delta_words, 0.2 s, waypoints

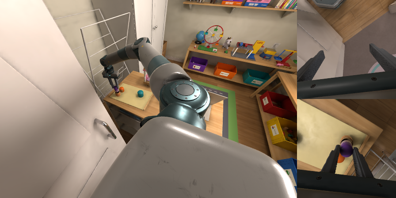R -310 643 685, 1 100 0, -99 1 11, 36. L -324 327 -566, 0 100 0, 57 0 -82, 128. Base. Head -65 50. Camera 1504, 0 77 64, 100 0 0

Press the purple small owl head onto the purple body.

R down 26 near 1 tipaway 0 close 12 L right 0 B500500500 E500500
